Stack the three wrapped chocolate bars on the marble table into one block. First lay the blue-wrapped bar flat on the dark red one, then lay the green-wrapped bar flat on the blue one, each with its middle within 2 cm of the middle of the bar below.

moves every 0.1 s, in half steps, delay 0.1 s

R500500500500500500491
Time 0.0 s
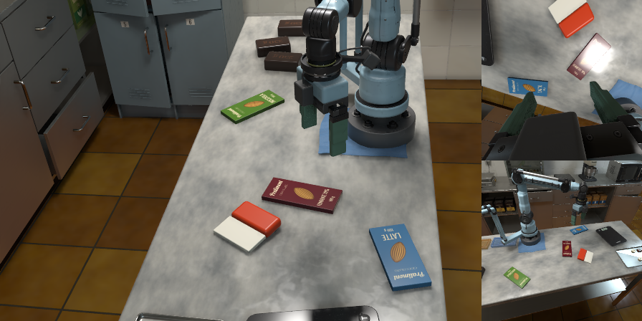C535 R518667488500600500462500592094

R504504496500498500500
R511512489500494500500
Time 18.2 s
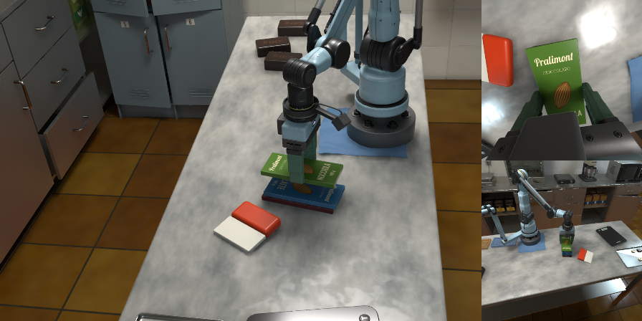C535 R510702511500600500541501591069

hold
hold
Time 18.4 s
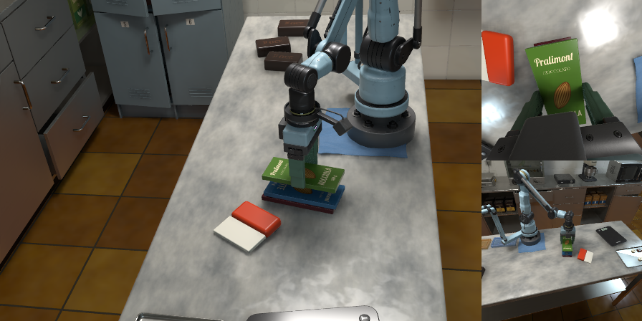C535 R511703510500600499541501591069

hold
R498506500
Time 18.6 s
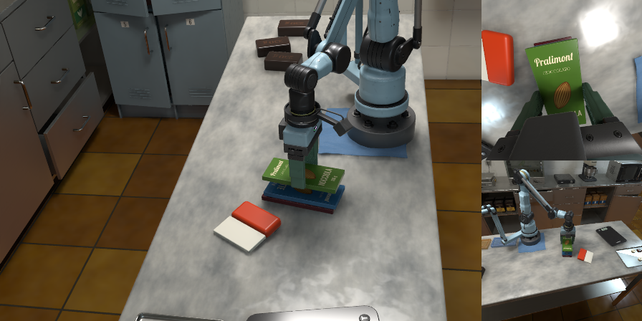C535 R511703510500600499541501591069

R498516500
R500524500
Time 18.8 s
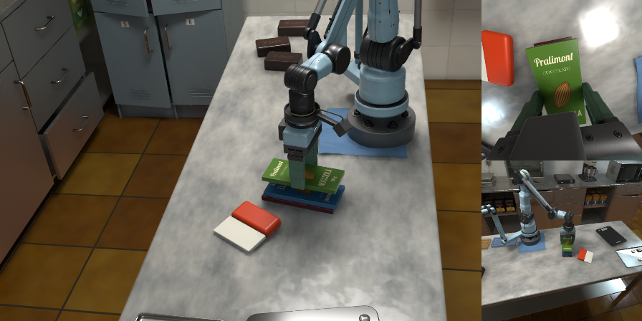C535 R510704510500600499541501591069

R500526500
R500524500
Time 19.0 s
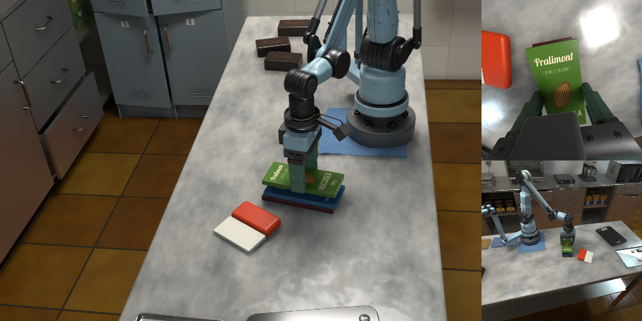C535 R510707510500600499541501591069

R500520500
R500514500
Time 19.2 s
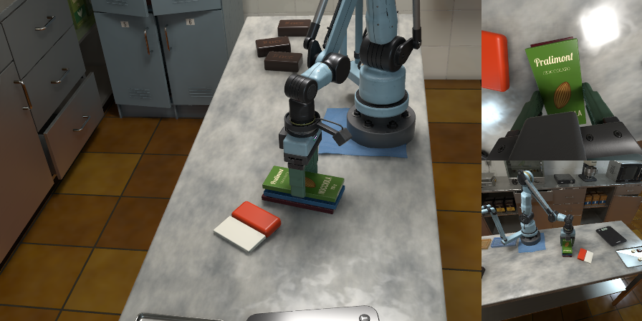C535 R510709510500600499541501591069

R500510500500502500512
hold
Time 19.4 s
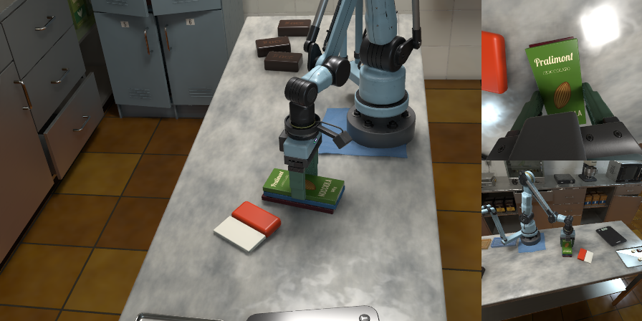C535 R510710510500600499541501591069

hold
hold
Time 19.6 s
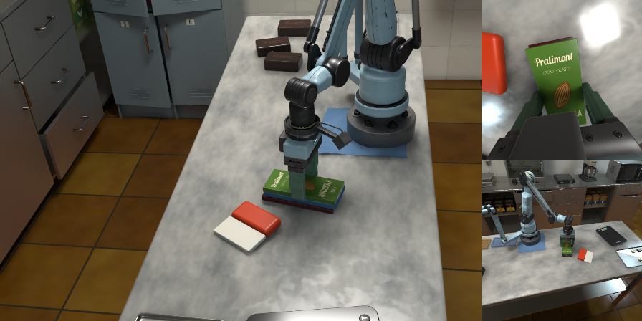C535 R510710510500600499541501591069

R500502500
hold
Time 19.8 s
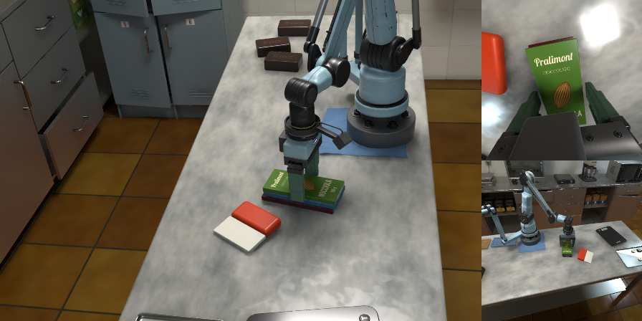C535 R510711510500600499541501591081

hold
hold
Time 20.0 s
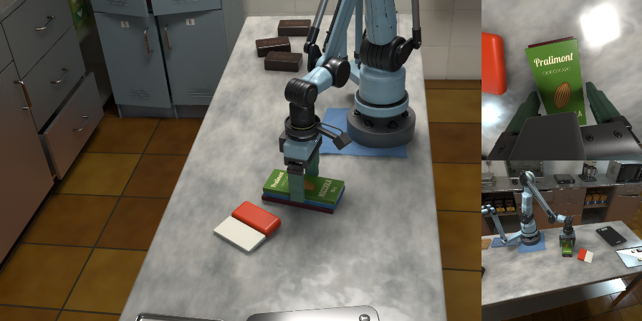C535 R510711510500600499541501591081

R500492500500500500513
R500484500
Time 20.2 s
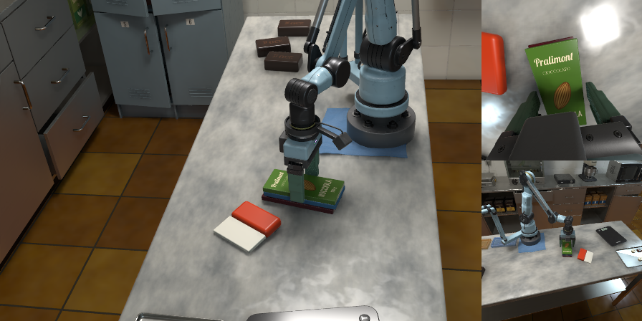C535 R510711510500600499541501591088

R500468500
R500454500
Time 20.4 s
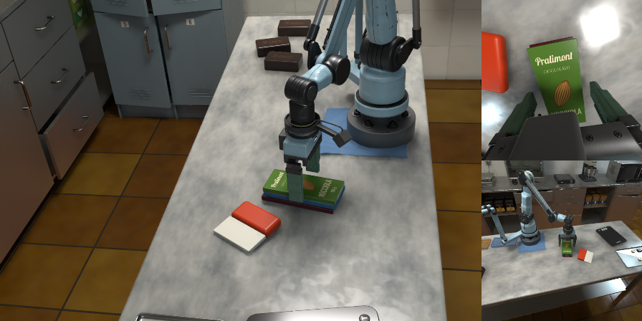C535 R510709510500600499541501591094

R500438500
R500430500
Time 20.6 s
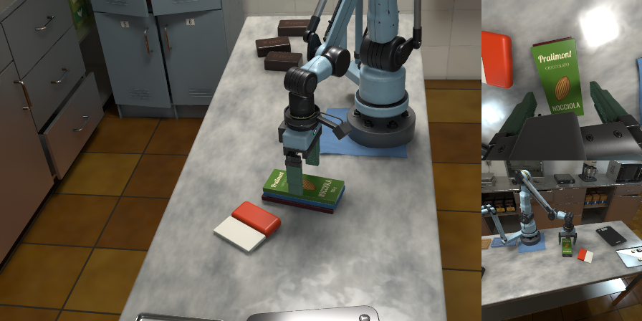C535 R510703510500600499541501591094

R500432500
R500442500
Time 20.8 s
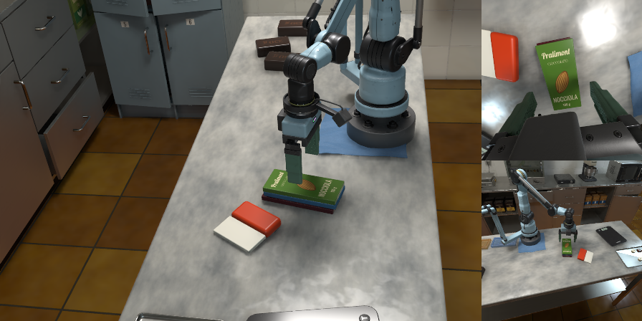C535 R510696510500600499541501591094

R500460500
R500474500
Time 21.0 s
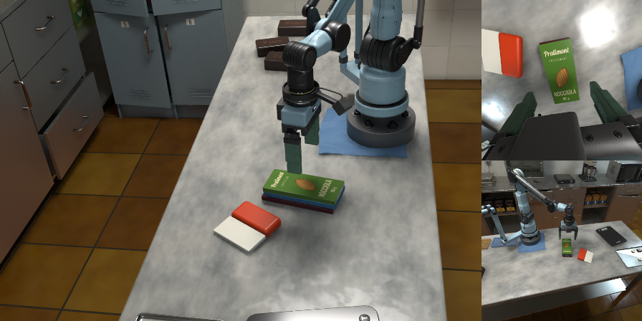C535 R510691510500600499541501591094

R500488500
hold
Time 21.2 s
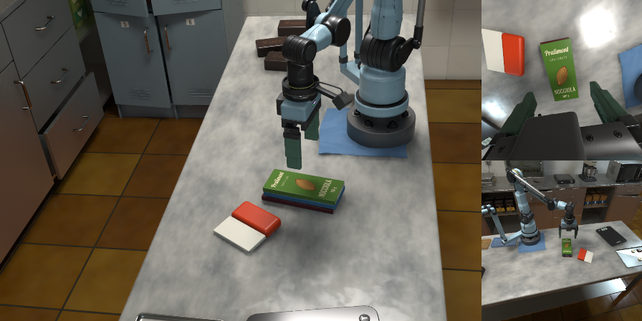C535 R510688510500600499541501591094

hold
hold
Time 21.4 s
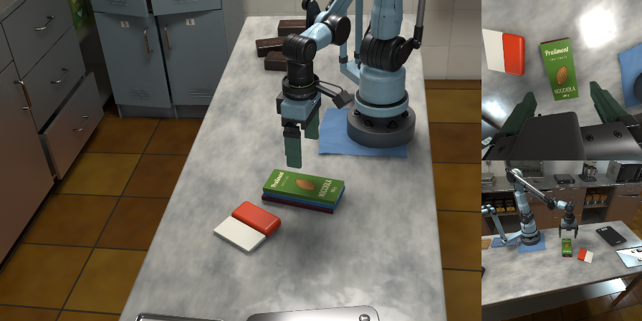C535 R510688510500600499541501591094

hold
hold
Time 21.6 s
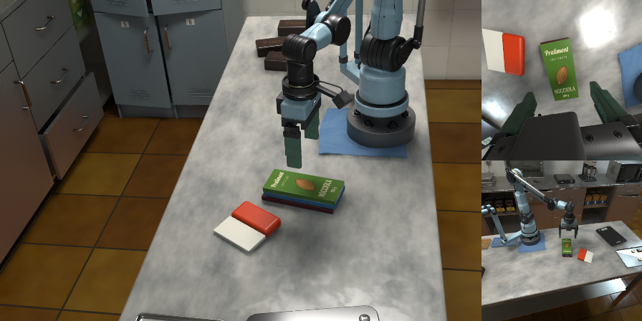C535 R510688510500600499541501591094

hold
hold
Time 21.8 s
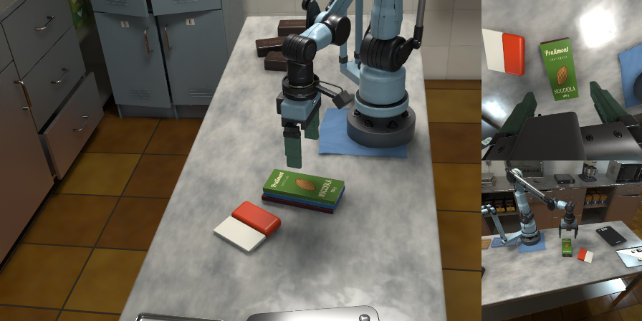C535 R510688510500600499541501591094

hold
hold
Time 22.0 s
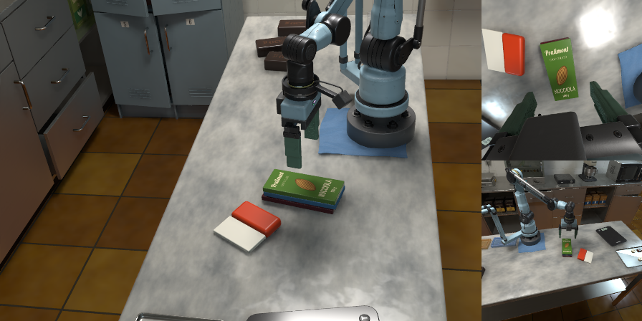C535 R510688510500600499541501591094

hold
hold
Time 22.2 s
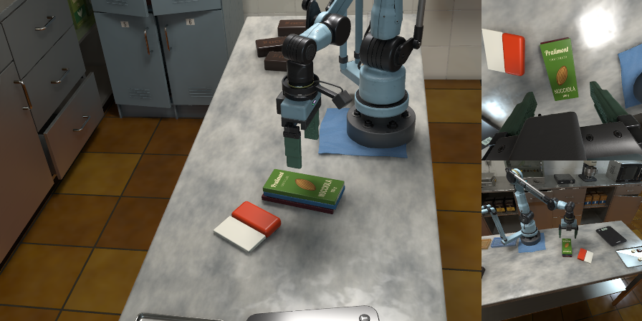C535 R510688510500600499541501591094

hold
hold
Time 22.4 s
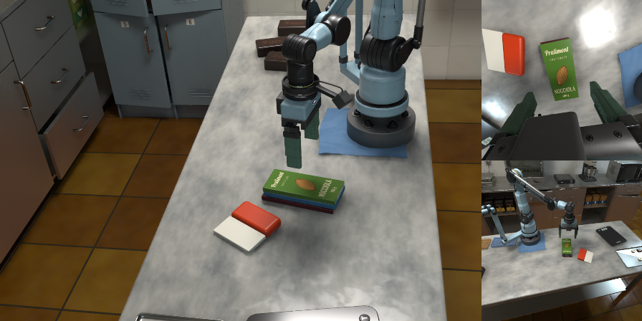C535 R510688510500600499541501591094

hold
hold
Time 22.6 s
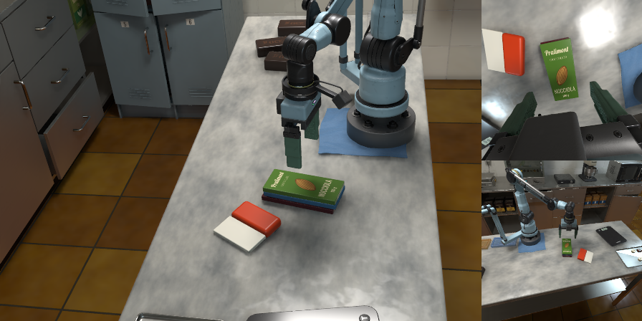C535 R510688510500600499541501591094

done
